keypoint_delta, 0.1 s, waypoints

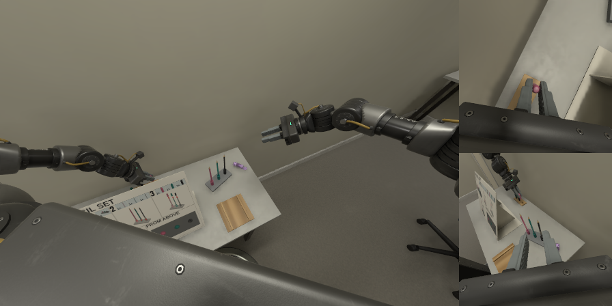R 143 442 434, -85 52 9, 10 -1 99, 26. L -397 683 383, 30 92 26, 63 1 -78, 12. Base. Head 14 52. Camera 770, 0 78 62, 100 0 0

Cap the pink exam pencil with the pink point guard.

R501502500499498500499498500 L579426520487508465517508455 B500500500 E496500
